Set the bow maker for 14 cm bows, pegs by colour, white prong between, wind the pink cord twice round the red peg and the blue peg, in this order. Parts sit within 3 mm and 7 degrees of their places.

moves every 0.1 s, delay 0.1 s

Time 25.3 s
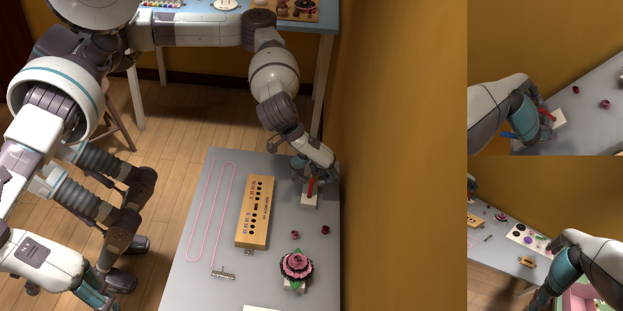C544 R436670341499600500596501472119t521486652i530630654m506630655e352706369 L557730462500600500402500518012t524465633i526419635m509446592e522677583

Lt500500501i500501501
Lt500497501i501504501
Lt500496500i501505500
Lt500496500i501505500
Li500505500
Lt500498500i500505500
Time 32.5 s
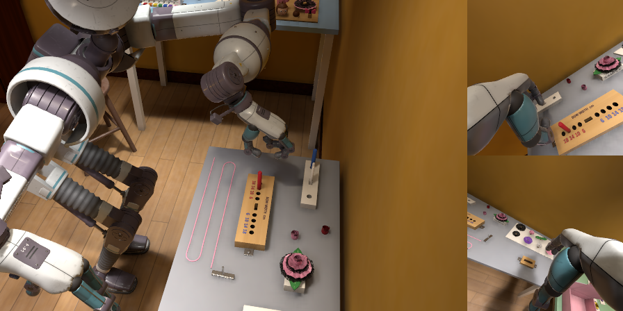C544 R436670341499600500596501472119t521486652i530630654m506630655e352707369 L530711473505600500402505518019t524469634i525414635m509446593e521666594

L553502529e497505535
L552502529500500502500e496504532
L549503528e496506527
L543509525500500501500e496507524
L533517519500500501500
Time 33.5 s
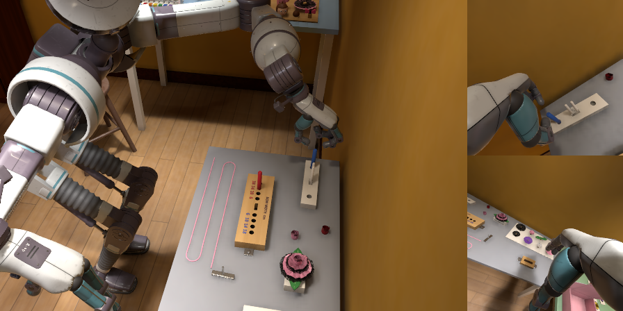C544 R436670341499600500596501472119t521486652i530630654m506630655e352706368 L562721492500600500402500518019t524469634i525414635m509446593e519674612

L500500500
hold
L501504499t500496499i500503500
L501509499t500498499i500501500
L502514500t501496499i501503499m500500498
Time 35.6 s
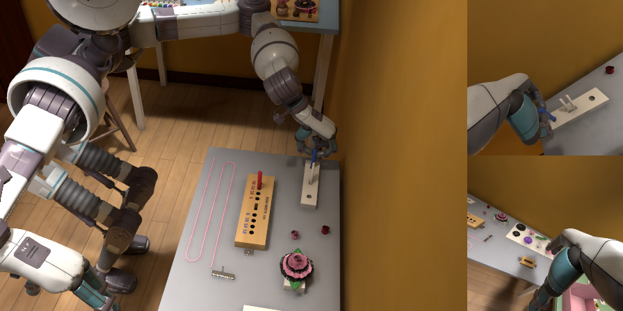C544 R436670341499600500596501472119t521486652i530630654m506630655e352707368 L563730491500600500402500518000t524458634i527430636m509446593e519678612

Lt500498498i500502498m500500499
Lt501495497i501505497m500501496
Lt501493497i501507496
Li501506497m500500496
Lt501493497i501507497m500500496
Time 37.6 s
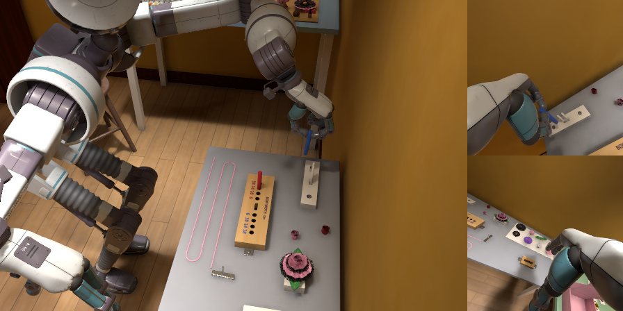C544 R436670341499600500596501472119t521486652i530630654m506630655e351706369 L551702476500600500402500517000t524457633i528430636m509444579e520662596

L464503454t501494498i501506497e502498454
L465501454500499500500e499495451
L464502454t501493497i501507496e497496450
L464499454e495494451
L464505456e494500451
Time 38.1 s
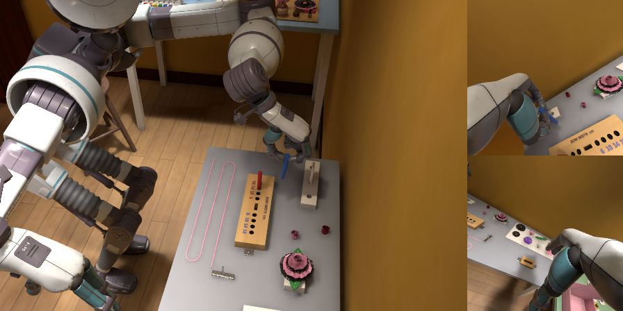C544 R436670341499600500596501472119t521486652i530630654m506630655e351706369 L533703453500600500401500516000t524457633i527430635m509444579e520660572

L467508458e493503454
L471513462e492504458
L477524471500499500500e494510468
L484529479e496513478
L490531487e497505487
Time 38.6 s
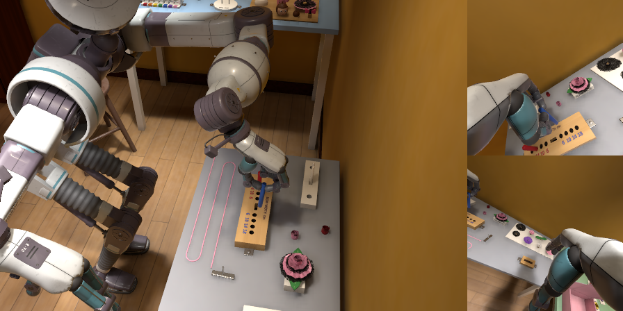C544 R436670341499600500596501472119t521486652i530630654m506630655e352707368 L520712435500600501401500515000t524457633i527430635m509444579e517663553

L494525492e497494493
L497514497e498492497
Le500498501
hold
hold
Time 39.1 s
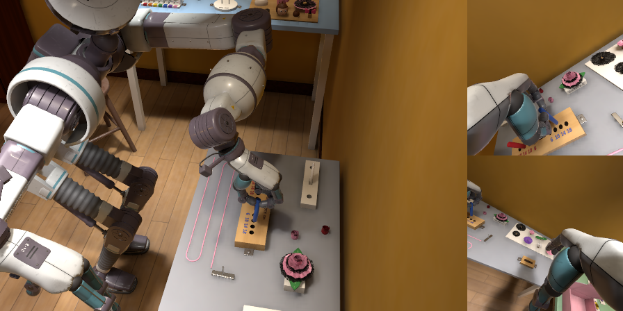C544 R436670341499600500596501472119t521486652i530630654m506630655e352706368 L518719433500600500401500515000t524457633i527430635m509444579e516662551

hold
L496504501499500498500
L493508501498500496500
L493510502498500495500
L495509501498500496500
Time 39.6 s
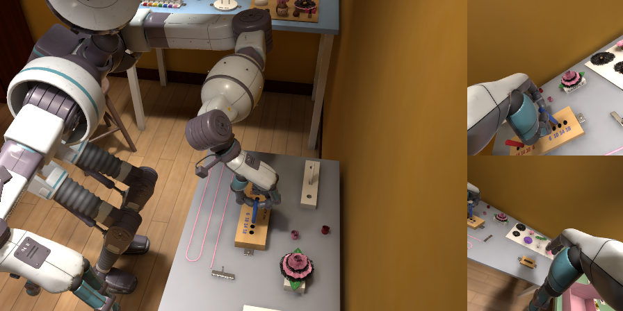C544 R436670341499600500596501472119t521486652i530630654m506630655e352707368 L516721434504600498401505515000t524457633i527430635m509444579e516663551

L498509501
L499508500
L500507500
L500506500e500500500
L500506500
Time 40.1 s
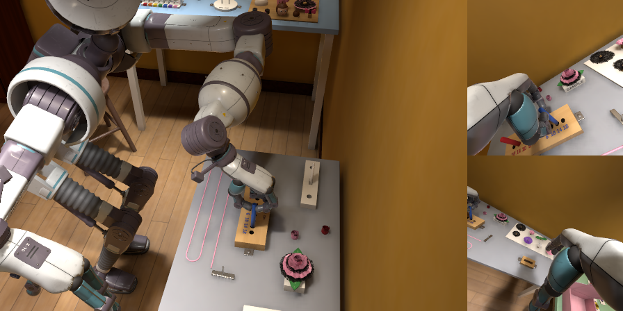C544 R436670341499600500596501472119t521486652i530630654m506630655e352707368 L516725434506600497401506515000t524457633i527430635m509444579e517665551

L500505500
hold
hold
L500500500
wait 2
L500505500
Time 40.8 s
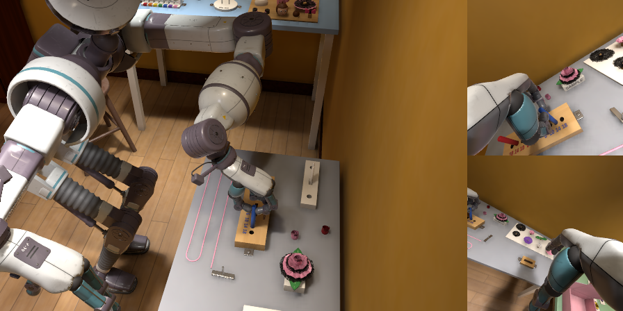C544 R436670341499600500596501472119t521486652i530630654m506630655e352706368 L516726434506600497401507515000t524457633i527430635m509444579e517665551

L500509500
L500511500
L500508500t501495499i501506497
L500505500t500498500i500502499
Lt500501500i500499500
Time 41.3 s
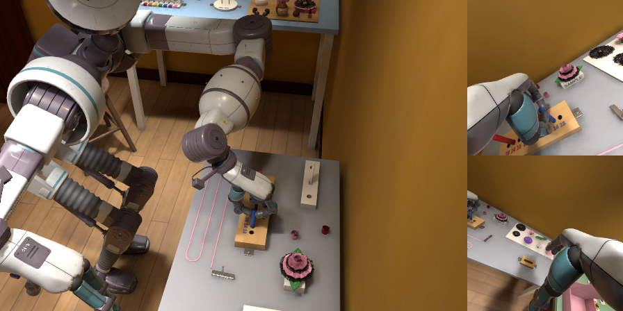C544 R436670341499600500596501472119t521486652i530630654m506630655e352707368 L516730434506600497401506515000t524457633i527430635m509444579e517667551

hold
Lt500501500i500499500
Lt500501500i500499500
Lt500503500i499497500
Lt500507500i499492500m500501504
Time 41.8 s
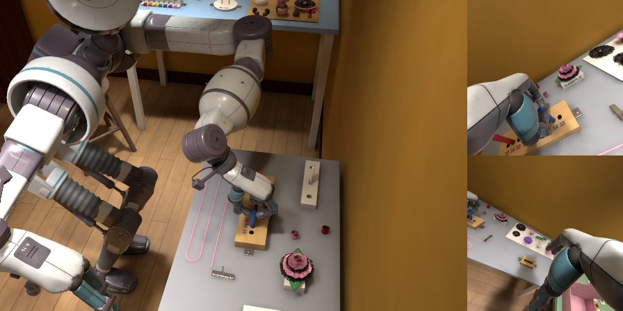C544 R436670341499600500596501472119t521486652i530630654m506630655e352707368 L516730434506600497401506515003t524459633i527428636m509444579e517667551

Lt500505500m500500507
Lt501502500i500496500m500500507
L500498500i500498499m500500508
L500490500t500503500i499496499m500501506
L500481500t500506501i499494500m500501505e499488501
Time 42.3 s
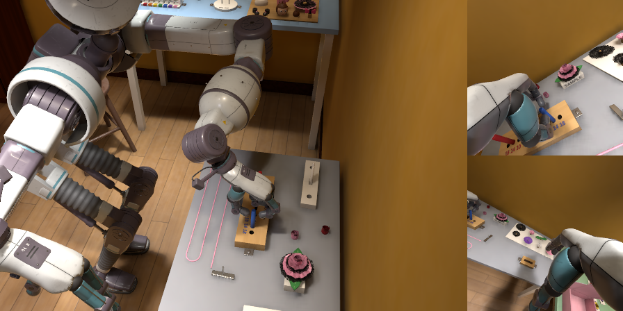C544 R436670341499600500596501472119t521486652i530630654m506630655e352707368 L516729434506600497401506515012t524465633i526420635m509445590e517667551

L500471500t500505500i499495500e498481501
L500466501m500500502e498480502
L504465503e499482506
L509469509500499501500e500483510
L521479520501497501500
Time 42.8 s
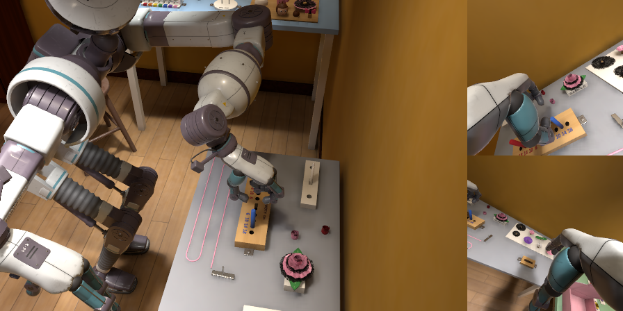C544 R436670341499600500596501472119t521486652i530630654m506630655e352706369 L517713435506600497401506515019t524469633i525415635m509446593e516658554

L531492531501496501500
L540500537500495502500
L541502538500495502500e508504539
L541501538501495502500e506501539
L539500538501496501500e504499536
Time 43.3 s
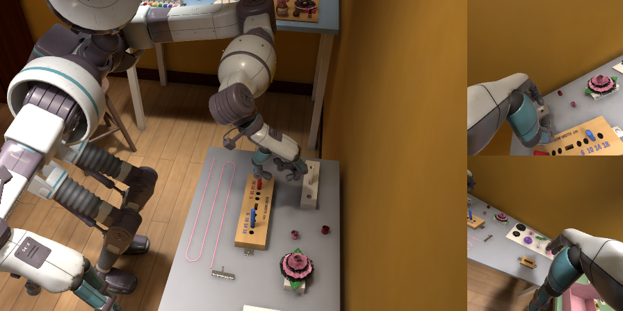C544 R436670341499600500596501472119t521486652i530630654m506630655e352706369 L535712453503600498400503507019t524469633i525415635m509446593e520658571

L539501539501495501500e503501536
L540502539501495501500
L540503538501495502500
L538506536501495502500
L530512528500496501500e501508523
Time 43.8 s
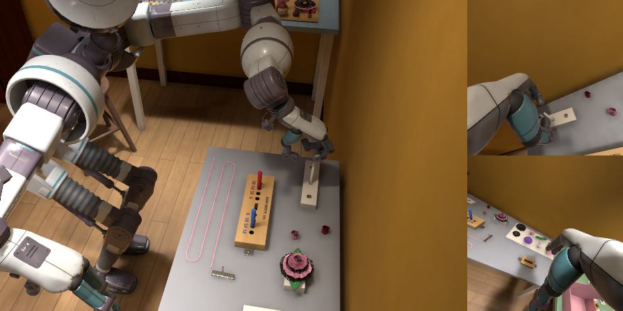C544 R436670341499600500596501472119t521486652i530630654m506630655e351706369 L555713472500600500400500499019t524469633i525415635m509446593e521661588

L520520519e501509516
L510524509e501510509
L504520503
L500514500
hold
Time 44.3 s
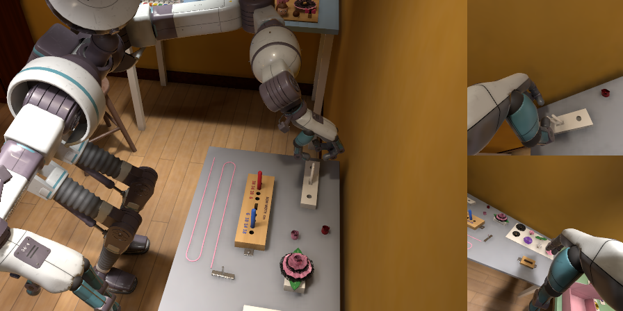C544 R436670341499600500596501472119t521486652i530630654m506630655e352706369 L560723477500600500400500497019t524469633i525415635m509446593e521665593

hold
hold
L499506500t500497500i500503500
L498512500t500499500i500501500
L499517500t500497499i500503499m500500497
L500516500t500498500i500502500m499500500
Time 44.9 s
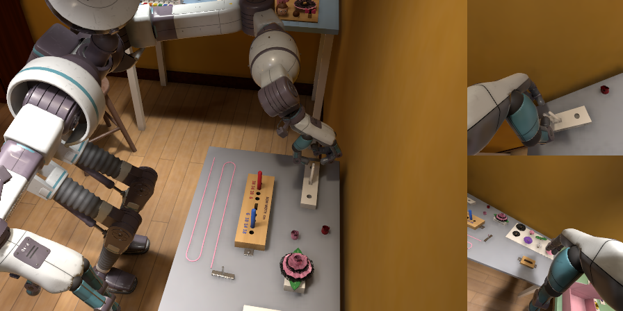C544 R436670341499600500596501472119t521486652i530630654m506630655e352706369 L560726477500600500400500497016t524467633i526416635m509446592e521668593

L500516500t500500499i500501500m500500501
L499513500t500498499i500503499m500500499
L500508500t500499500i500501500m500500501e500500500
Li500501500m500499500e500498499
Li500499501m500500501
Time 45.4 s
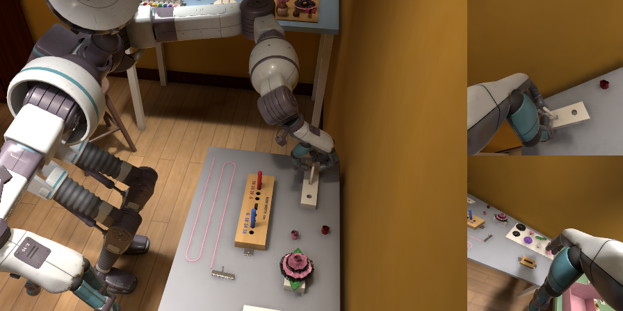C544 R436670341499600500596501472119t521486652i530630654m506630655e352706368 L560732477500600500400500497013t524465633i526419635m508446592e522670592

Li500501500
Lt500497499i500503499m500500498
Lt500498500i500503500m500500501
Lt500496501i501504501m500500501
Li500504501
Li501505500
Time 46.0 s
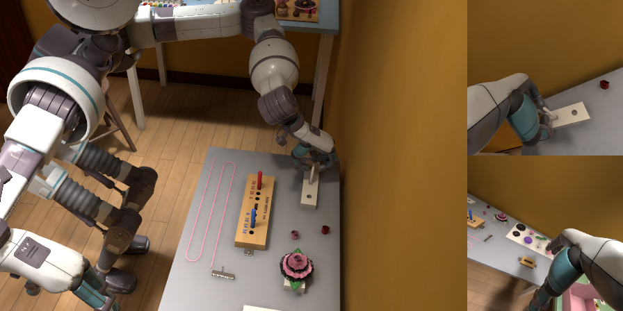C544 R436670341499600500596501472119t521486652i530630654m506630655e352707368 L560732477500600500400500497007t524462633i527423635m508446593e522670592

Lt500498500i501505500
Lt500497500i501505500
Lt500496500i500505500
Lt500496500i500505500
Lt499496500i500505500
